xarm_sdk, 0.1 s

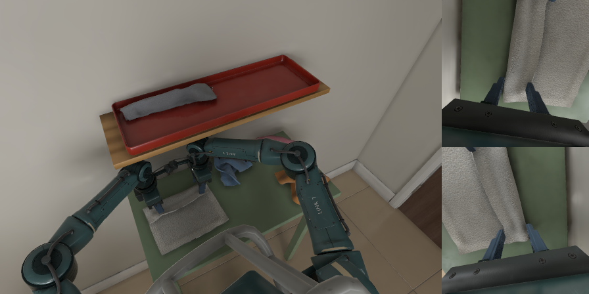R 564 -105 40, 0 8 -100, 100 1 0, 46. L 556 51 39, 0 -8 -100, -100 -1 0, 46. Base. Camera 53 44 836, 60 -29 -75, -44 -90 -1
right.set_servo_cartesian([563.5, -105.1, 39.6, 180.0, -4.8, 90.8])
right.set_gripper_position(353)
left.set_servo_cartesian([556.4, 51.1, 38.5, 179.9, -4.7, -89.6])
left.set_gripper_position(354)
base.move(0.0, 0.0, 0.0)

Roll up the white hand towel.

right.set_servo_cartesian([566.5, -104.6, 39.6, 179.9, -4.8, 90.7])
left.set_servo_cartesian([559.4, 51.6, 39.5, 180.0, -4.7, -89.7])
base.move(-0.2, 0.0, 0.0)
